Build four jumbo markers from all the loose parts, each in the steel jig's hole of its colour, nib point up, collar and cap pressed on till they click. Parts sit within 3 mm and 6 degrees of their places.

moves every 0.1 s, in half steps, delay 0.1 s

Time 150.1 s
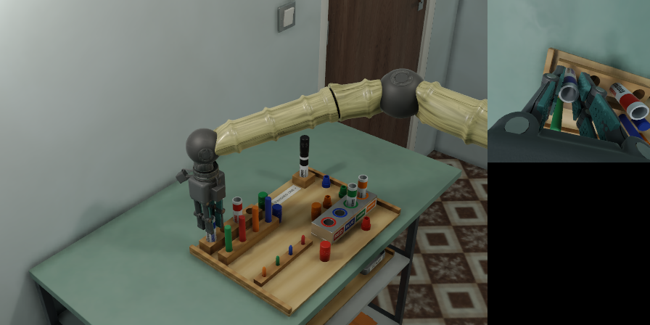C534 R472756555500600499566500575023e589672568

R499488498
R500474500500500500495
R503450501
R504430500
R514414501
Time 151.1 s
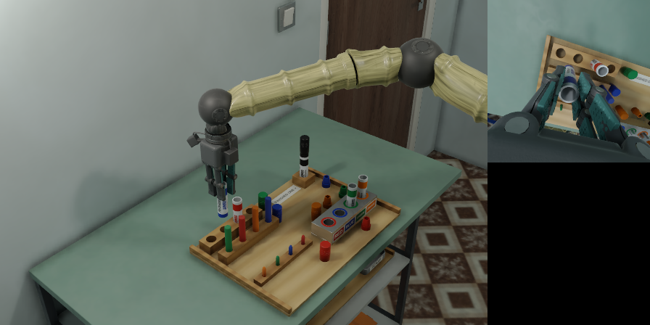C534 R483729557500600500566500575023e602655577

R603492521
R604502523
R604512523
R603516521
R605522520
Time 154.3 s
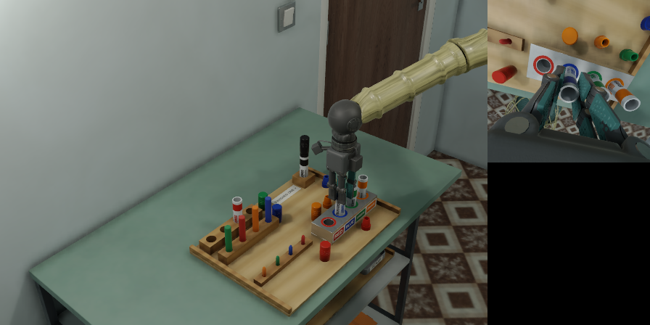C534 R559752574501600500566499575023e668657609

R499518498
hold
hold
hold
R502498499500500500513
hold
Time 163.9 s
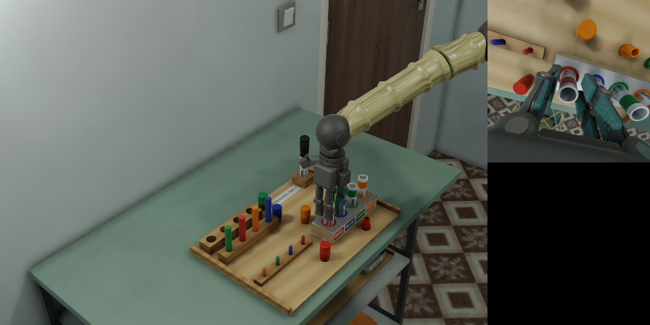C534 R551754565500600500566500575035e657657607

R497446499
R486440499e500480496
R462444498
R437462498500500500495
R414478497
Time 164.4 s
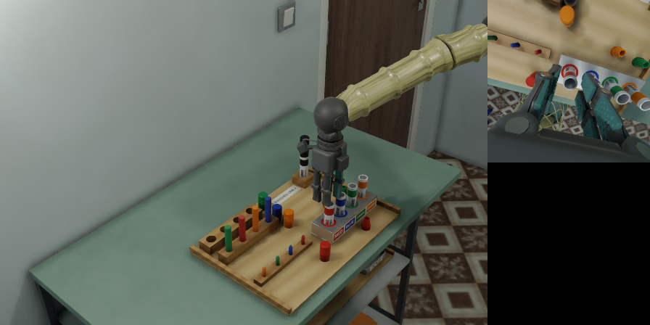C534 R547741565500600500566500575035e656652606

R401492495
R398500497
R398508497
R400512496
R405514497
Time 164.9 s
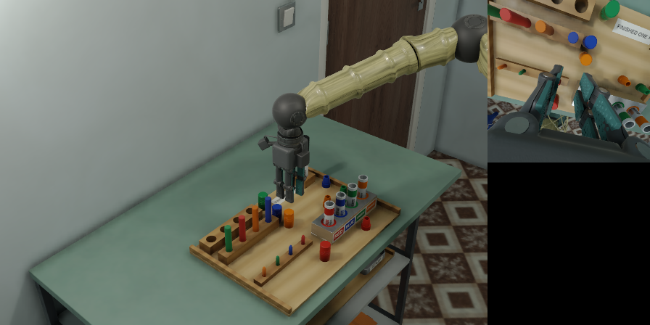C534 R522739564501600499566500575030e634653598

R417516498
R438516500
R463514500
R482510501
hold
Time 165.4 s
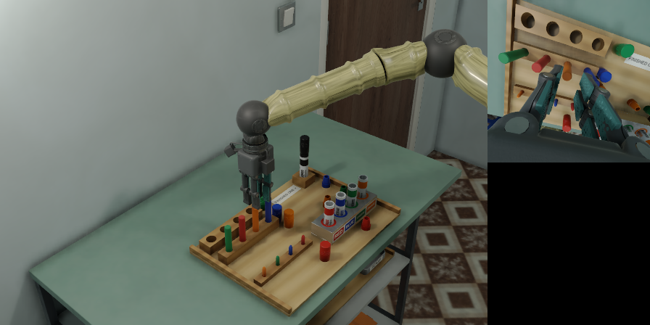C534 R503743563501600499566500575030e617658590

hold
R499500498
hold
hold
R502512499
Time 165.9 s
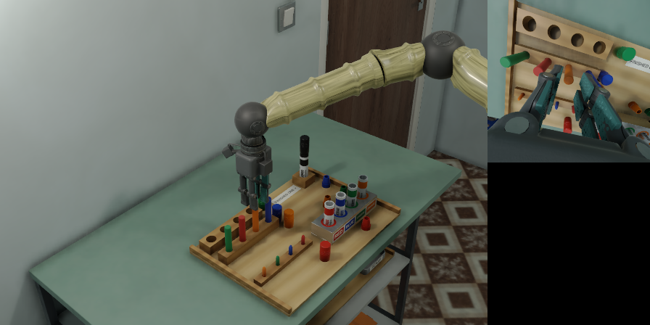C534 R502743563500600500566500575030e616658589

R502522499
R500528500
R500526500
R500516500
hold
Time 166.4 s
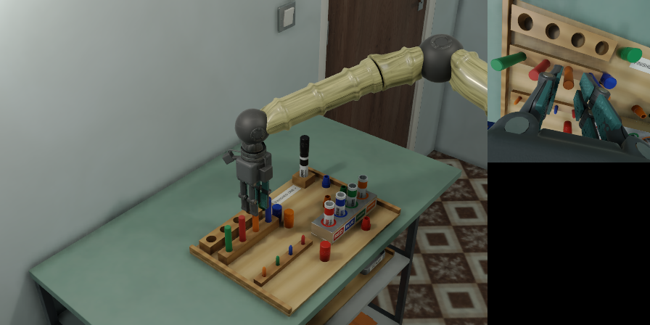C534 R502749563500600500566500575030e616661590

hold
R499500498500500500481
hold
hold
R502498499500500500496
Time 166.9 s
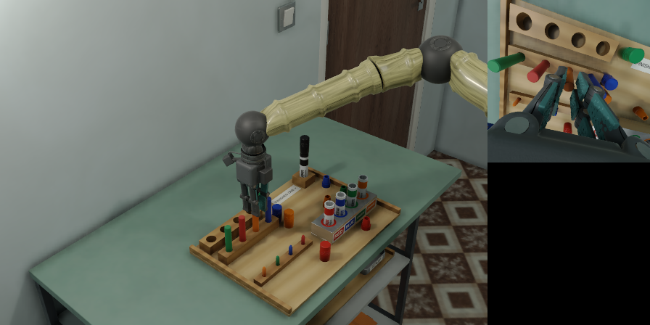C534 R502749563500600500566500575013e616661589

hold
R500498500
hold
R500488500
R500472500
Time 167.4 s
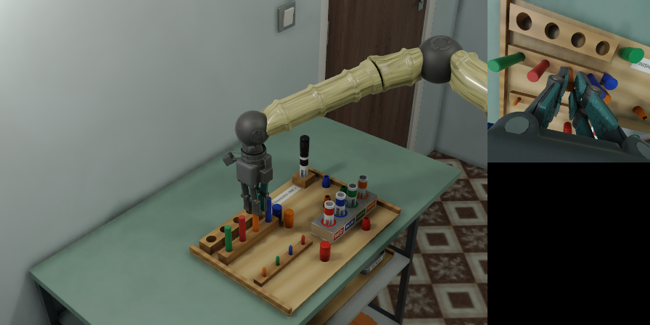C534 R502749563500600500566500575013e616661590

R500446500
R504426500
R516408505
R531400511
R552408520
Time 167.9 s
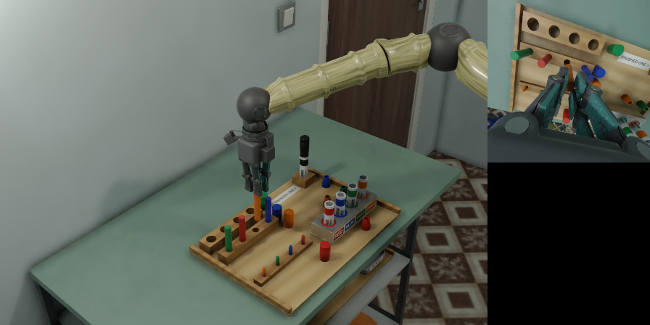C534 R505728564500600500566500575013e622650591

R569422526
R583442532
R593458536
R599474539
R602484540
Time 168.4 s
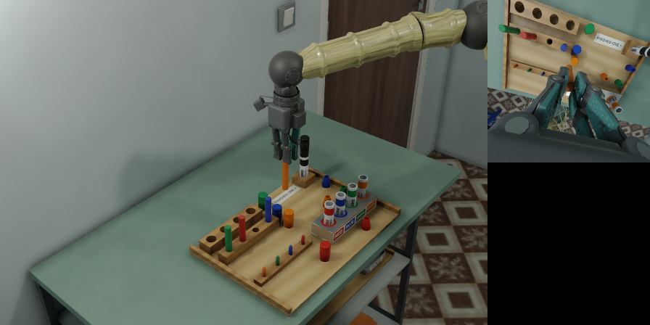C534 R527714573499600500566500575013e645642599

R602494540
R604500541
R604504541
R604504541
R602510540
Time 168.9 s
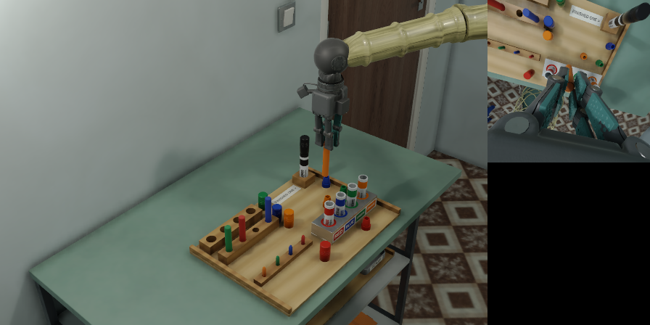C534 R554713585499600500566500575013e673644607

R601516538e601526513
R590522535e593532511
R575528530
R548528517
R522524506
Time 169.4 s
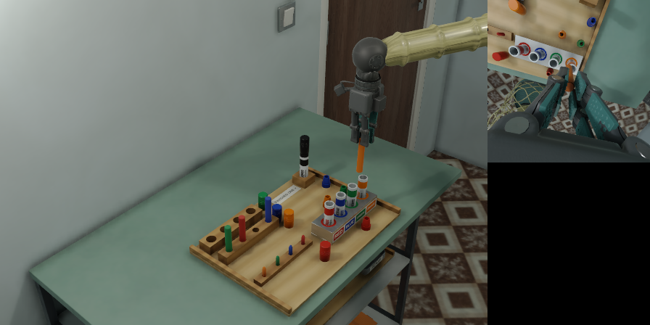C534 R576719594499600500566501575013e695651609

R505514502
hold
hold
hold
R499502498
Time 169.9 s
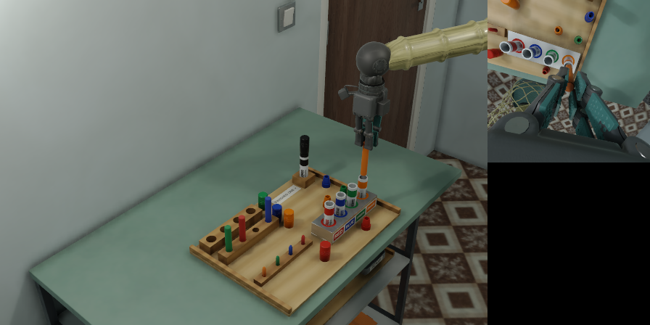C534 R577721594500600500566500575013e696651609

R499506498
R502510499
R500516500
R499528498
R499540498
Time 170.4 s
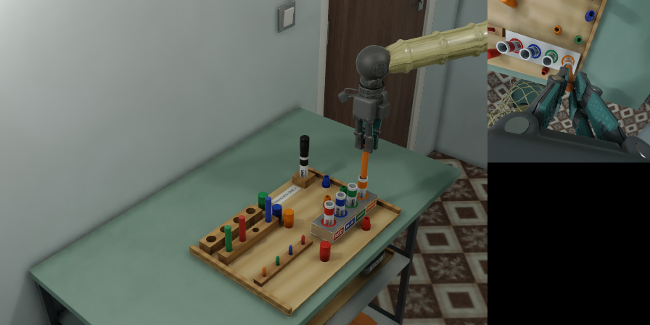C534 R577725594500600500567500575013e696653610

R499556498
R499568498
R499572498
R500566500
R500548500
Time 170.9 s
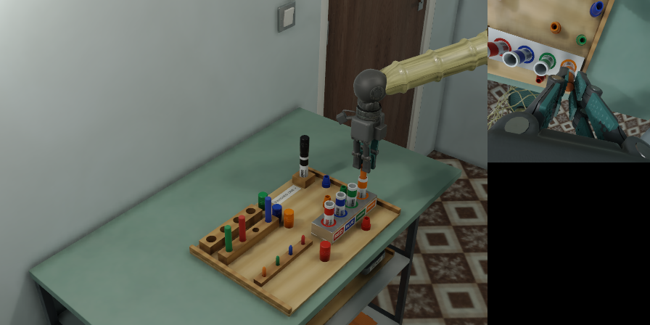C534 R577740594500600500566500575013e694657611

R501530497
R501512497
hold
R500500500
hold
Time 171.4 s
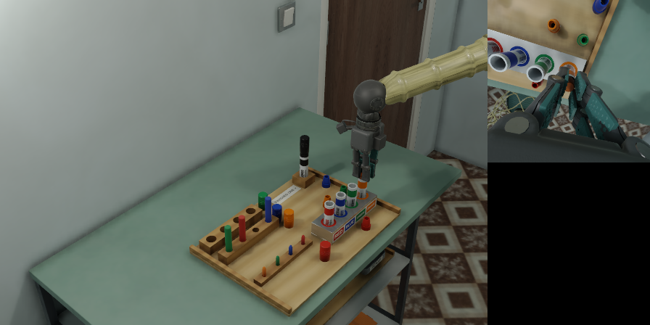C534 R577746594500600500566500575013e693660611

R500500500500500500513
hold
R499500498
hold
R499496498
R499488498e500502500
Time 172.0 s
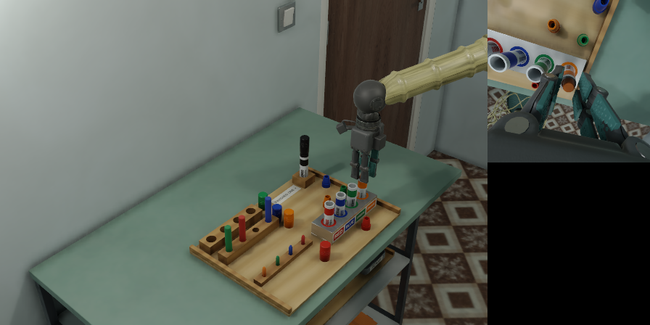C534 R577746594500600500566500575026e693660611

R496476497e497498499
R485466493e487488498
R467458481e469480497
R442464468e441478496
R419474455500500500503e412478493
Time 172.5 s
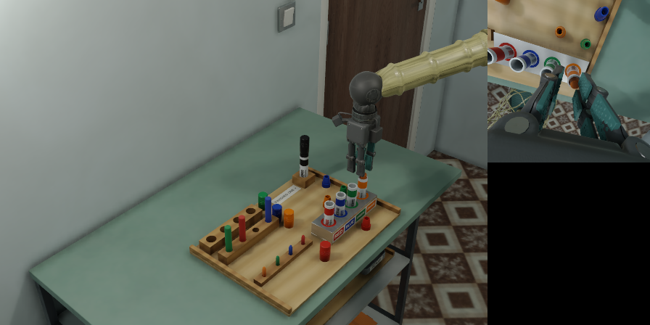C534 R570737590500600500566500575026e687656611

R407484451e399484491
R406490449
R407494451500500500500
R407498451
R404500450
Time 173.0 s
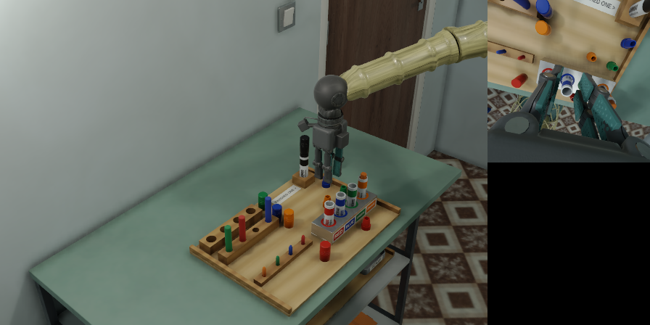C534 R545735577501600499567500575029e659652607

R404500450
R407500451
R409502450
R407506451
R405506451
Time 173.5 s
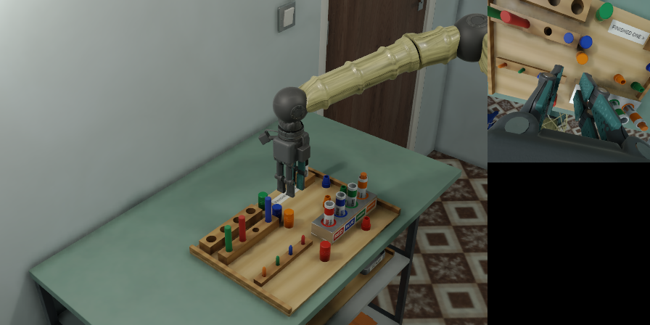C534 R523736564501600499566500575029e638652599

R407506451
R409508450
R407510451
R408512452
R418518458
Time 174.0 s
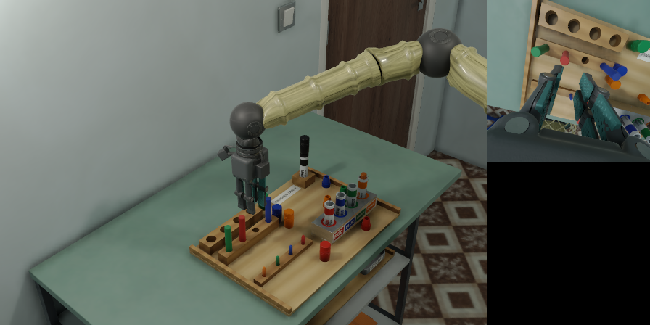C534 R495739549501600499567500575029e608657583

R433522466
R456520478
R478518489
R492510498
hold
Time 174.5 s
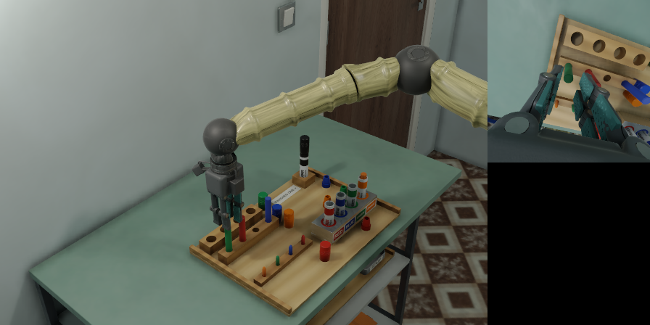C534 R484744544501600499567500575029e598661575

hold
hold
R500510500
R500522500
R500528500
R500526500
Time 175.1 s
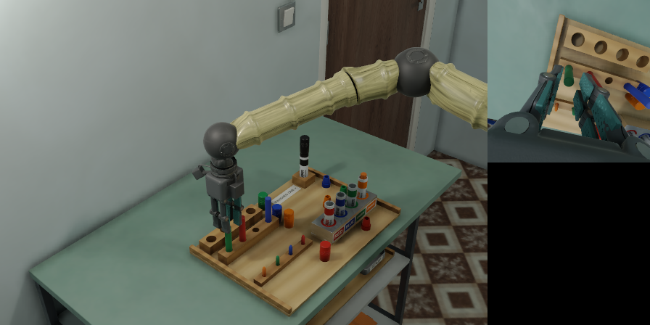C534 R484747544500600499566500575029e598663575

R502516499
hold
hold
R500498500500500500481
hold
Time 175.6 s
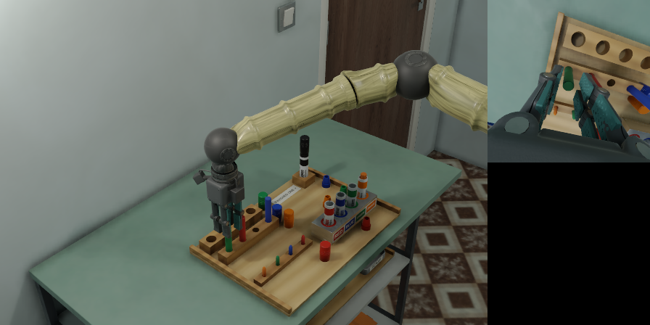C534 R484749544500600499566500575029e598664575

hold
hold
hold
R500488500500500500497
R500472500500500500497
R500446500500500500497
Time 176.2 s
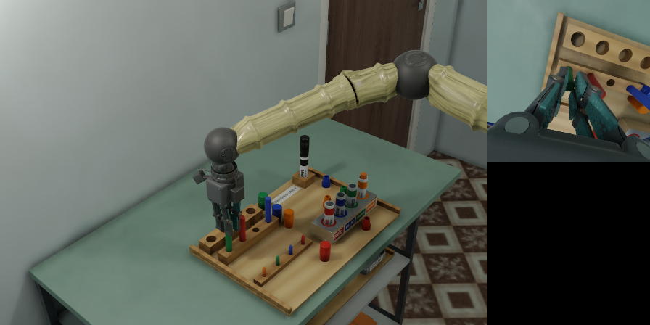C534 R484748544500600499566500575013e598663575

R502426499500500500497
R511408503500500500497
R521400509500500500497
R543410520500500500497
R561432528500500500506
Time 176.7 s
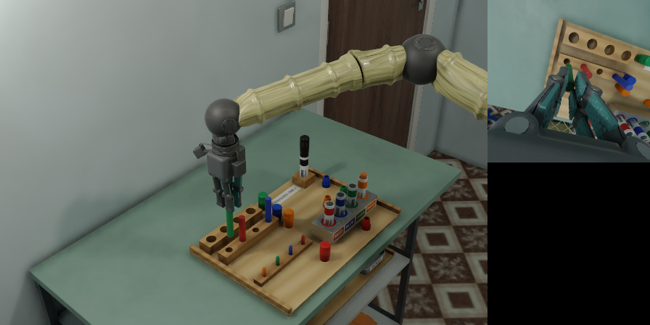C534 R487726545500600500566500575013e605651578

R580462538
R592486543
R600498546
R600500546
R600500546
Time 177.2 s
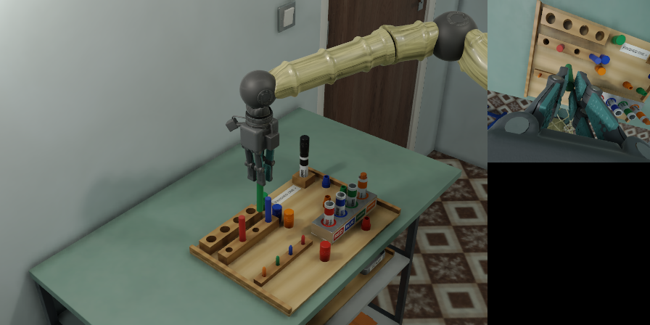C534 R511718557499600500566501575013e628645593

R600502546
R598502547
R598500547
R601500547
R600500546
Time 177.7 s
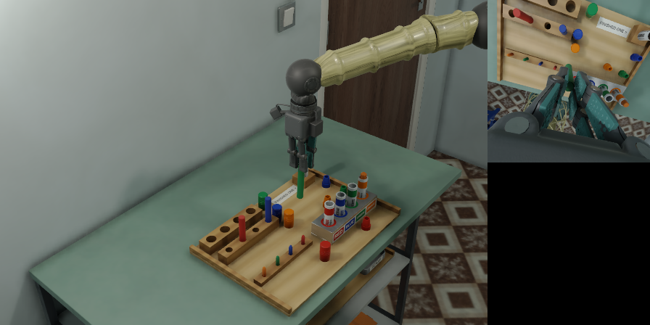C534 R537718569499600500566501575013e655645603

R600500546
R597502545
R589504542e591522516
R576506536e579520511
R552512524e551514506
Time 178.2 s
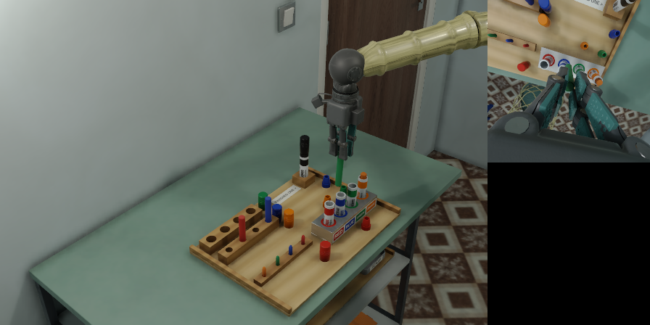C534 R560718580499600500567501575013e678648608

R529512511
R511508503
R503504501
hold
hold
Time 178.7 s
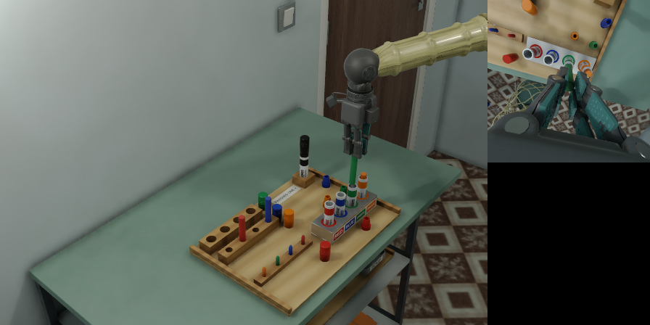C534 R568721584500600500567500575013e686650609

R499502498501500497500
R499504498500500496500
R499510498
R499516498
R499526498
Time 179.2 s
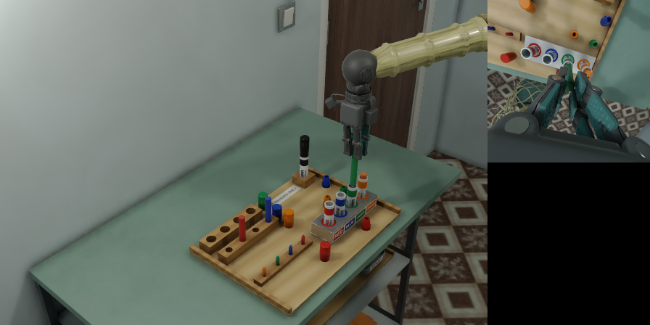C534 R568722584502600500567499575013e684650609

R499540498
R499558498
R500568500
R500570500
R500566500
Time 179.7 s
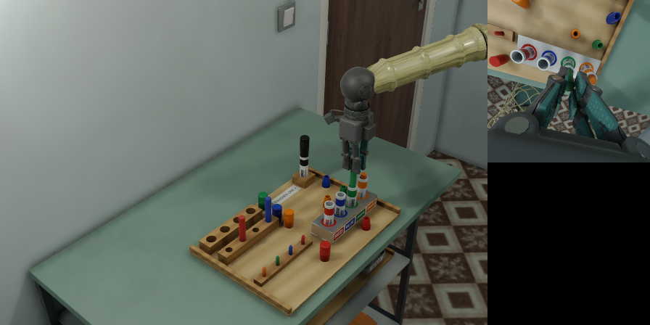C534 R568736584502600499566499575013e682656611

R499550498
R499532498
R501512497
hold
R500502500
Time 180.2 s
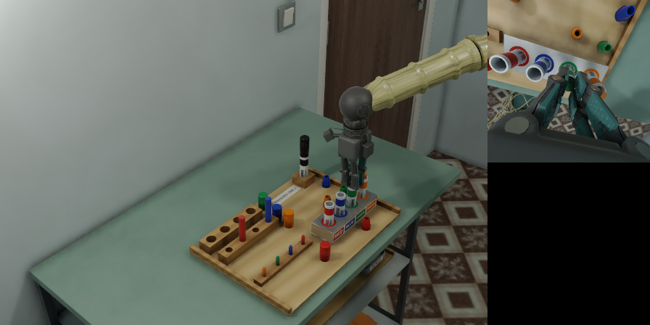C534 R568746584502600500566499575013e681659611

hold
R499500498
hold
hold
R500500500
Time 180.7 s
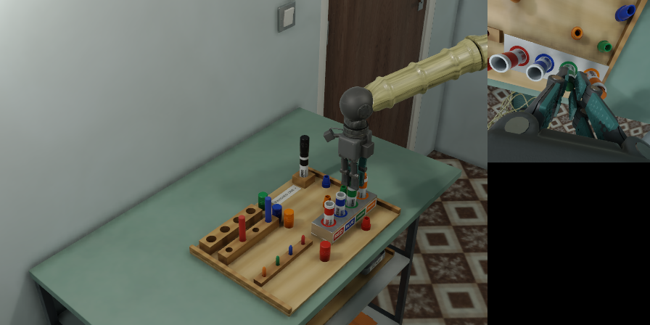C534 R568746584502600500567499575013e681658611

hold
hold
R499500498
hold
R499500498500500500513
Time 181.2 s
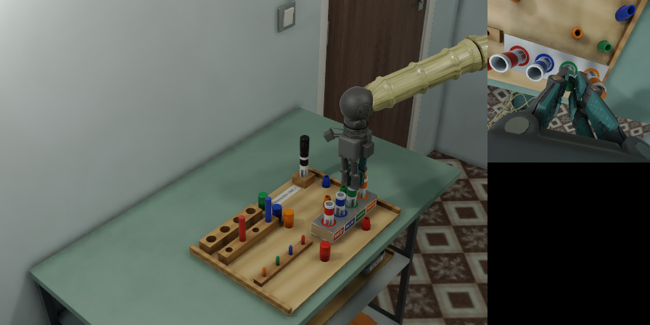C534 R568746584502600499567499575013e681659611

hold
hold
hold
hold
R500492500
